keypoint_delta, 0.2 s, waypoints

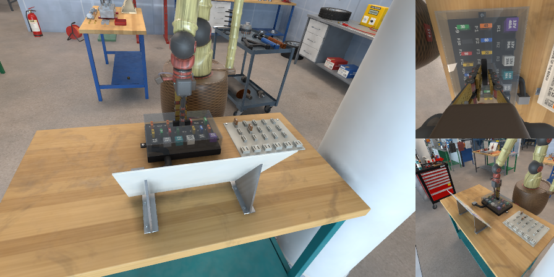R -59 496 746, 0 100 -1, 26 -1 -97, 15. Camera 606, 5 61 79, 100 -9 0

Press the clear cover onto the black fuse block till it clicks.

R503500500498499508502499492
